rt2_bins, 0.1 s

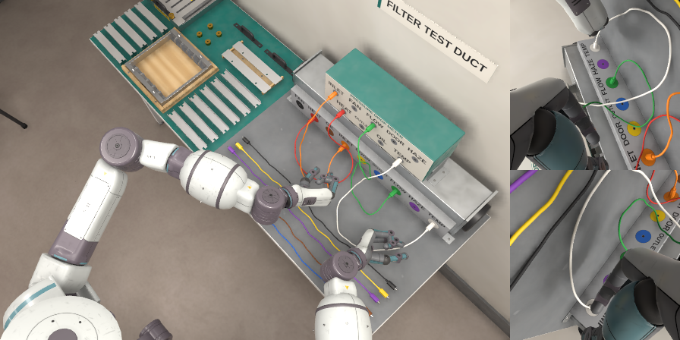R 969 -316 90, 66 -69 -30, 58 72 -38, 9, tips 22 37 153, 23 80 155, 9 54 93. L 943 -5 196, 76 47 -45, -47 88 12, 10, tips 21 -37 153, 23 -80 155, 9 -55 93. Base. Camera 546 -370 1479, 18 37 -91, 75 -65 -12

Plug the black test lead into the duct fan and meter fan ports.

0 123 129 127 133 123 116 235 128 128 128 128 128 128 128 128 128 125 145 123 126 126 142 233 128 128 128 128 128 128 128 128 128 128 128 128
